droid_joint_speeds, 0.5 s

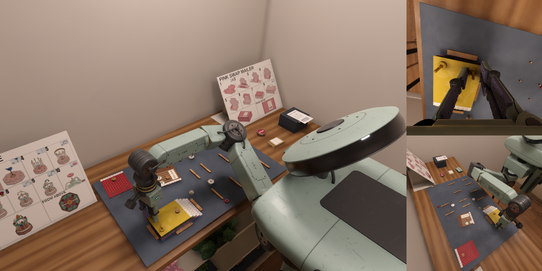R joints 21 113 -74 109 -63 97 -9, 557 270 883, 0 0 -100, 98 21 0, 25. Torso joints 501. Base. Camera -26 522 1685, 62 -51 -60, -64 -77 1

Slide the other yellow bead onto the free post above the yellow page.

[0.00, 0.04, 0.04, -0.05, 0.04, 0.04, 0.01, 0.75, 0.000, 0.000, 0.000, 0.000]
